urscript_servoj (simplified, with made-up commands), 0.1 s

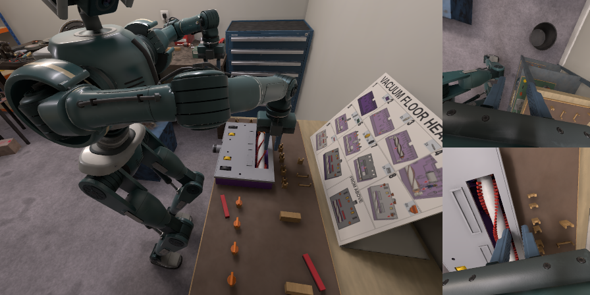R joints 101 8 -114 73 -72 73 151, 512 -12 63, -1 0 -100, 100 -2 -1, 21. L joints 118 95 -100 140 -78 104 -45, 260 346 165, 0 1 -100, 100 0 0, 40. Torso joints 353. Base. Camera 430 -528 507, -13 74 -66, 99 14 -4
right: servoj([1.7566, 0.1327, -1.9871, 1.2742, -1.2574, 1.2684, 2.6399])
right: rq_move(206)
left: servoj([2.0546, 1.6654, -1.7477, 2.4352, -1.3684, 1.8077, -0.7788])
left: rq_move(163)
set_torso([0.353])
set_base([0.000, 0.000, 0.0000])

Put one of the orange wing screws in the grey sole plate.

right: servoj([1.7773, 0.1398, -1.9761, 1.2823, -1.2458, 1.2873, 2.6347])
